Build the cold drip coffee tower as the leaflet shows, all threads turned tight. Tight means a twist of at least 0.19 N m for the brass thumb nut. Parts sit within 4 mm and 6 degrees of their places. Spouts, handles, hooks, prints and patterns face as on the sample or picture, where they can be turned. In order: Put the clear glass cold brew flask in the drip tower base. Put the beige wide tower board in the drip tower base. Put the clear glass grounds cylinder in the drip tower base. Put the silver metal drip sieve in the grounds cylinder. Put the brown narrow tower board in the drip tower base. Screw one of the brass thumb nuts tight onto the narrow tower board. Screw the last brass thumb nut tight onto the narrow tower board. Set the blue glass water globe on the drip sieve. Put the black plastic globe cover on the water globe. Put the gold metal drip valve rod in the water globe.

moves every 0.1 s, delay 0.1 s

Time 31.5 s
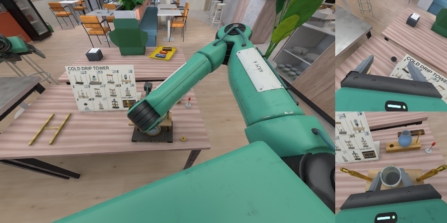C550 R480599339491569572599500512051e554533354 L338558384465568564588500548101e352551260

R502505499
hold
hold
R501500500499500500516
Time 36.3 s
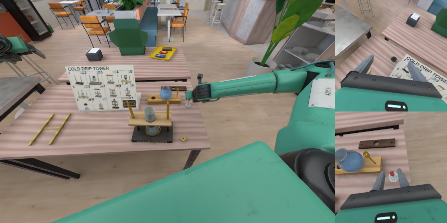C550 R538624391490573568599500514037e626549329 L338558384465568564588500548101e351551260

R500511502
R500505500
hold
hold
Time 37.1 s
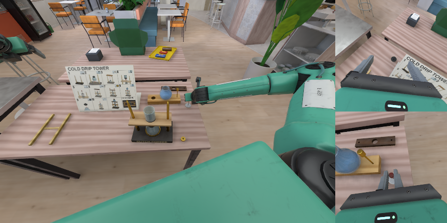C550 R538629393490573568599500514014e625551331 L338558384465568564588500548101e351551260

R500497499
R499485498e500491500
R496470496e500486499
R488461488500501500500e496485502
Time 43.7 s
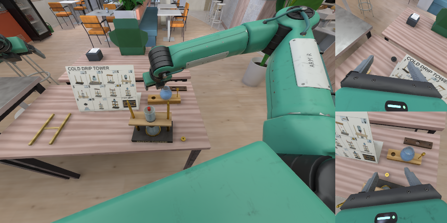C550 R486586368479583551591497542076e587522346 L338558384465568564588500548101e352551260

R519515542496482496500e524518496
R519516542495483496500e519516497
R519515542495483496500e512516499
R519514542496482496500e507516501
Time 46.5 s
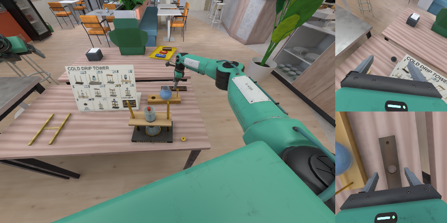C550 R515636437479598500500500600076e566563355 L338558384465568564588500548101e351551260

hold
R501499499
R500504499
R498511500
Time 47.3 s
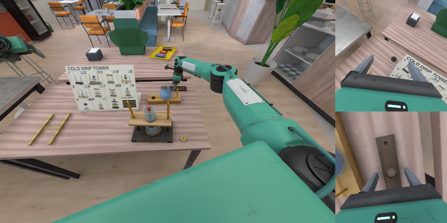C550 R514644438480598500501500600076e561567354 L338558384465568564588500548101e352551260

R500506498
hold
hold
hold
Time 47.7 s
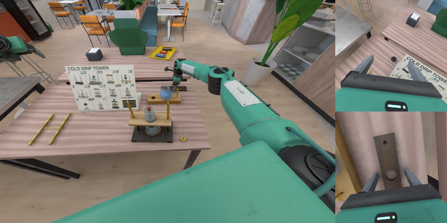C550 R513646438480598500501500600076e559569354 L338558384465568564588500548101e351551260

R501498498500500500460
R501498498500500500460
R501499498500500501460
R501499498500500501490
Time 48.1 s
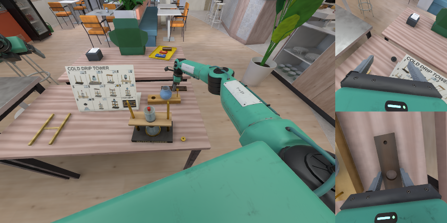C550 R513646438480598500501500600051e559569354 L338558384465568564588500548101e351551260

R501491497500500500490
R500477496500500500490
R498463491
R494454483
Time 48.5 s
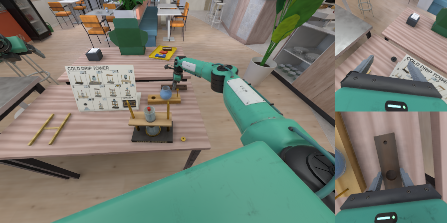C550 R513640437480598500501500600051e562566354 L338558384465568564588500548101e352551260

R491451476e525468500
R489452472e521469499
R487453470e518472497
R486453468e516474496
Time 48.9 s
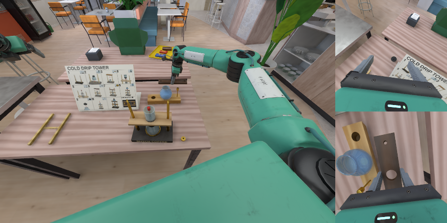C550 R509620427480598500501500600051e575553354 L338558384465568564588500548101e351551260

R487457466499501500500e514476495
R487460463e512477495
R485463460 L501498499
R485467457
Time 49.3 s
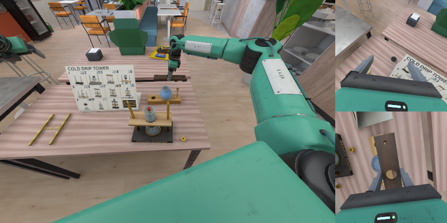C550 R503603413480598500502500600051e583541352 L338558384465568564588500548101e351551260

R484470454
R485474452
R484477451
R484478451
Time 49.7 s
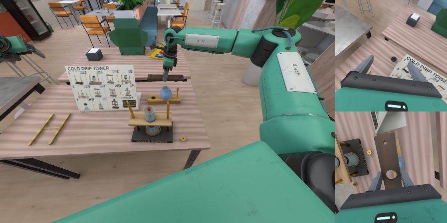C550 R496591394480598500502500600051e588534349 L338558384465568564588500548101e351551260

R484478450e500484496
R484479450e498483496
R484479450500501501500e496484497
R484479450e493486498
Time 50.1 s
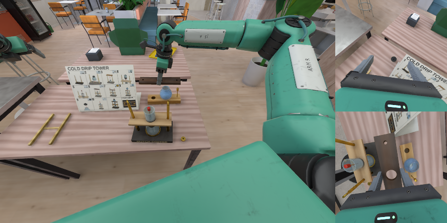C550 R489582373480598501502500600051e590527347 L338558384465568564588500548101e351551260

R485478450e490484498
R485479450e487484498
R485483451e486484498
R487490449e485485498
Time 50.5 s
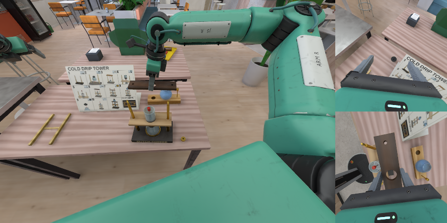C550 R482574352479598501503500600051e587519345 L338558384465568564588500548101e351551260

R490500457499500500500
R495512472
R499515486
R501508495
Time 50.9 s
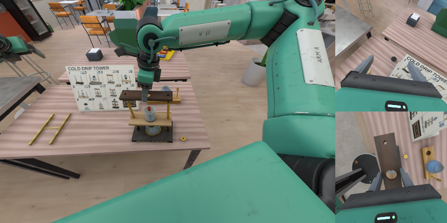C550 R478576337480598500503500600051e582515345 L338558384465568564588500548101e352551261

hold
hold
hold
R502503499501500500500
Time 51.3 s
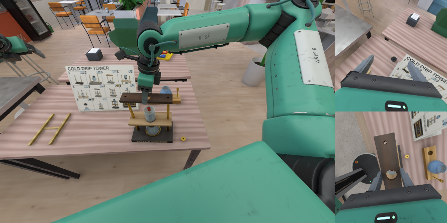C550 R478577336479598500503501600051e581516346 L338558384465568564588500548101e352551260

R502508499
R502512499
R502515499
R502514500
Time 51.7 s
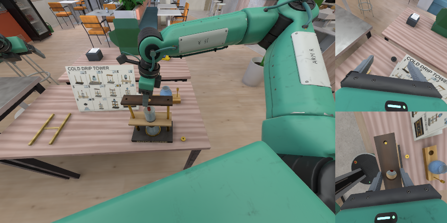C550 R479581336480598501503500600051e581517346 L338558384465568564588500548101e352551260

R501511500
R501506499
hold
hold
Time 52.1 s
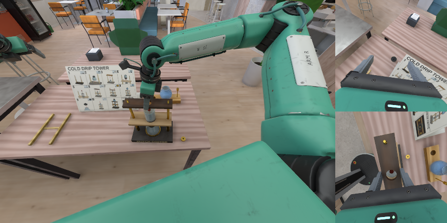C550 R479585336479598501503500600051e581520347 L338558384465568564588500548101e352551260

hold
R501500499
R501500499500499499514
hold
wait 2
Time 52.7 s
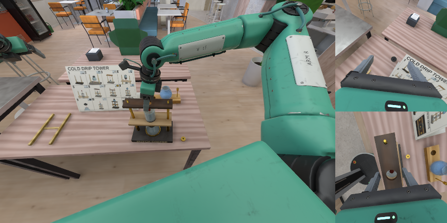C550 R479586336480598501503500600065e581520347 L338558384465568564588500548101e351551260

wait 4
R501500500
hold
hold
hold
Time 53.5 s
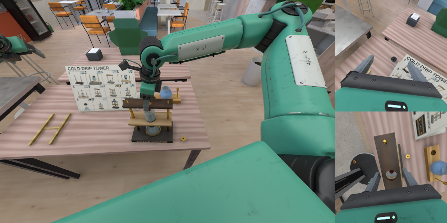C550 R479586336480598501502500600065e581520347 L338558384465568564588500548101e352551260

R503485499
R505471499
R502465499e502484493
R499470499
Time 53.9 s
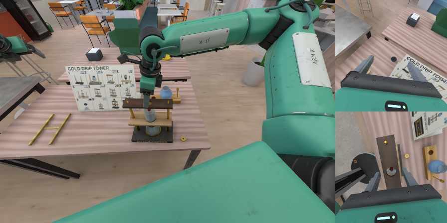C550 R480578336480598501503500600065e582518346 L338558384465568564588500548101e352551260

R498482499
hold
R501499500
hold
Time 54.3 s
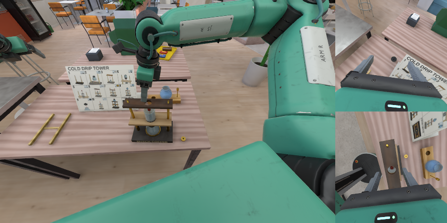C550 R479572336480598501502500600065e582514344 L338558384465568564588500548101e352551260

B500501499
B501506492
B504517480
B508530465
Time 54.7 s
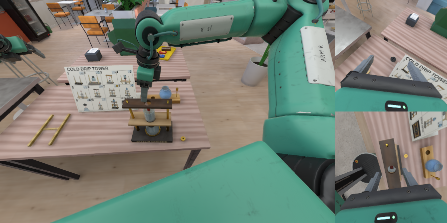C550 R479572336480598501502500600065e581514345 L337558384465568564588500548101e351551259

B511542453
B514550442
B516556434
B518560429
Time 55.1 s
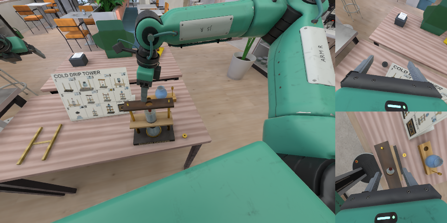C550 R479572336480598501502500600065e582514347 L337558384465568564588500548101e354551257

B518561428
B518561429
B516557433
B514550441
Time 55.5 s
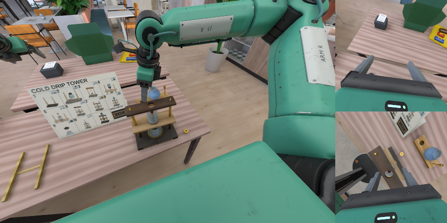C550 R479572336480598501503500600065e582514347 L338558384465568564588500548101e354551257

B511541451
B508530464
B505518479
hold
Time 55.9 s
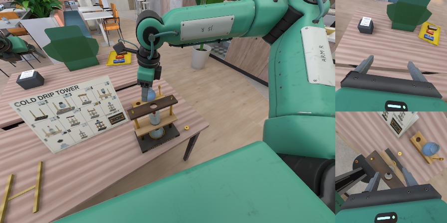C550 R479572336480598501503500600065e583514345 L338558384465568564588500548101e353550259

hold
hold
hold
hold
